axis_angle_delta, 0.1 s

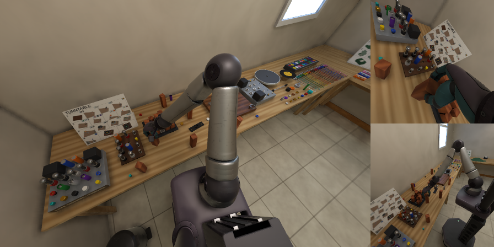R 439 254 236, 0 0 -100, 57 82 0, 35, tips 15 20 124, 24 70 125, 6 70 125, -10 43 56, -22 41 51. Base. Camera 13 138 925, 56 -13 -82, -23 -97 0

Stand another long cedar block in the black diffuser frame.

position: 6.0 -3.3 2.2; rotation: -0.01 0.01 -1.00 8.5; gripper: 2.1; thumb: 0.2 1.9 -0.4; index: -0.1 -1.0 -0.2; middle: 0.0 -0.9 -0.3; ring: 0.0 0.1 0.0; little: 0.0 0.0 0.0
base: 0.0 0.0 0.0
